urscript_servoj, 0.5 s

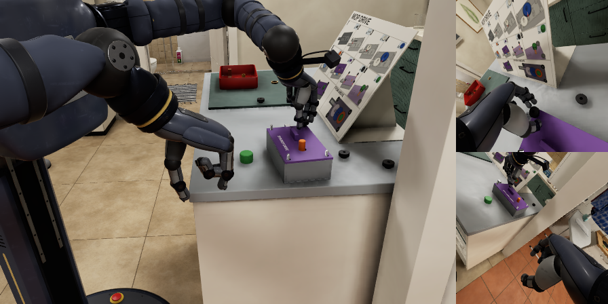R joints 99 54 -95 127 77 -56 32, 452 -107 1006, 0 0 -100, 69 72 0, 27, tips 15 17 124, 15 75 125, 6 43 74, -10 41 66, -21 39 59. L joints 95 50 -101 107 64 -107 133, 520 319 951, 1 -1 -100, -21 -98 1, 32, tips 15 -23 125, 23 -71 126, 6 -70 125, -10 -40 66, -21 -39 60. Torso joints 673. Base. Camera 656 -509 1286, -34 83 -45, 93 36 -4
servoj([1.7351, 0.9483, -1.6583, 2.2159, 1.3455, -0.9817, 0.5597]) # right
rq_move(184) # right
set_thumb([0.015, 0.017, 0.124]) # right
set_index([0.015, 0.075, 0.125]) # right
set_middle([0.006, 0.043, 0.074]) # right
set_ring([-0.010, 0.041, 0.066]) # right
set_little([-0.021, 0.039, 0.059]) # right
servoj([1.6596, 0.8799, -1.7670, 1.8746, 1.1162, -1.8727, 2.3164]) # left
rq_move(169) # left
set_thumb([0.015, -0.023, 0.125]) # left
set_index([0.023, -0.071, 0.126]) # left
set_middle([0.006, -0.070, 0.125]) # left
set_ring([-0.010, -0.040, 0.066]) # left
set_little([-0.021, -0.039, 0.060]) # left
set_torso([0.673])
set_base([0.000, 0.000, 0.0000])

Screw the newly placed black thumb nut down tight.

servoj([1.7337, 0.9489, -1.6599, 2.2180, 1.3424, -0.9797, 0.5621]) # right
set_thumb([0.015, 0.018, 0.124]) # right
set_middle([0.006, 0.043, 0.073]) # right
set_little([-0.021, 0.038, 0.059]) # right
servoj([1.8408, 0.6663, -2.0638, 1.5313, 1.6375, -1.8882, 2.8784]) # left
set_torso([0.674])
set_base([0.000, 0.000, 0.0003])
